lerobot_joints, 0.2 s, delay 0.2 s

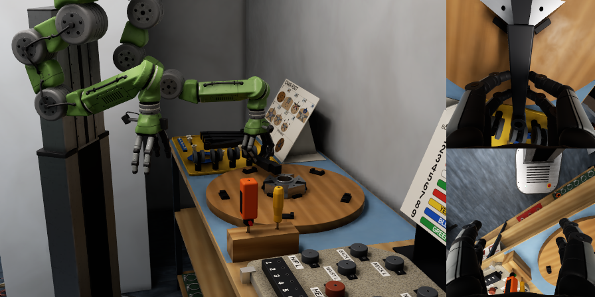R joints -5 -66 70 110 119 149 34, 267 -181 231, 0 0 -100, 0 100 0, 126, tips 18 -74 147, 18 74 147, -18 74 147, -18 -74 147. L joints 16 -23 66 50 39 -112 70, 458 293 104, 4 -3 -100, -65 -76 0, 24, tips 18 18 146, 18 -22 146, -18 -21 146, -18 17 146. Torso joints 842. Base. Camera 966 -1565 782, -31 90 -32, 95 32 -1
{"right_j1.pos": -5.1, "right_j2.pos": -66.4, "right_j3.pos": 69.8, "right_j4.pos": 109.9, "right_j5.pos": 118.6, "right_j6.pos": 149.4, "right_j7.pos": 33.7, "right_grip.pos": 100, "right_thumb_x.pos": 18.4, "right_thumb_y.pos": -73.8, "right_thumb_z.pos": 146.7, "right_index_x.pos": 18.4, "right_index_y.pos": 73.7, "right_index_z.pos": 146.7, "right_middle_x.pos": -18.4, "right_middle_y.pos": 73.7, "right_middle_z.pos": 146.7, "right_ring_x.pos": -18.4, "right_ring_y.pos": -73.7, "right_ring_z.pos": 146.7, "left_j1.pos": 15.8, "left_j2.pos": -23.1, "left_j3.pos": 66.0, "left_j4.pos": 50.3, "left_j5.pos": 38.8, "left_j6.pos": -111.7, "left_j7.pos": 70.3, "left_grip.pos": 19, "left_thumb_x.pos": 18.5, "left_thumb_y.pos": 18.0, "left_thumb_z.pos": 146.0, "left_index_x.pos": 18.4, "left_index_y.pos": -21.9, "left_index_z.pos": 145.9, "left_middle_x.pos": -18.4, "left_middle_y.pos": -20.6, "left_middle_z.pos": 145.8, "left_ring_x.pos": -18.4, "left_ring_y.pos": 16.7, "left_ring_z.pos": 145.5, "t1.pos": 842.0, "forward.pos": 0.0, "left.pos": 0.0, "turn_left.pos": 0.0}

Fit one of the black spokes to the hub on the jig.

{"right_j1.pos": -5.1, "right_j2.pos": -66.4, "right_j3.pos": 69.7, "right_j4.pos": 109.9, "right_j5.pos": 118.7, "right_j6.pos": 149.4, "right_j7.pos": 33.7, "right_grip.pos": 100, "right_thumb_x.pos": 18.4, "right_thumb_y.pos": -73.8, "right_thumb_z.pos": 146.7, "right_index_x.pos": 18.4, "right_index_y.pos": 73.6, "right_index_z.pos": 146.7, "right_middle_x.pos": -18.4, "right_middle_y.pos": 73.6, "right_middle_z.pos": 146.7, "right_ring_x.pos": -18.4, "right_ring_y.pos": -73.6, "right_ring_z.pos": 146.7, "left_j1.pos": 16.0, "left_j2.pos": -24.6, "left_j3.pos": 66.1, "left_j4.pos": 51.7, "left_j5.pos": 38.5, "left_j6.pos": -110.4, "left_j7.pos": 69.9, "left_grip.pos": 8, "left_thumb_x.pos": 18.4, "left_thumb_y.pos": -10.3, "left_thumb_z.pos": 131.2, "left_index_x.pos": 18.4, "left_index_y.pos": 17.1, "left_index_z.pos": 124.9, "left_middle_x.pos": -18.4, "left_middle_y.pos": 18.3, "left_middle_z.pos": 123.9, "left_ring_x.pos": -18.4, "left_ring_y.pos": -18.8, "left_ring_z.pos": 124.7, "t1.pos": 842.1, "forward.pos": 0.0, "left.pos": 0.0, "turn_left.pos": 0.0}
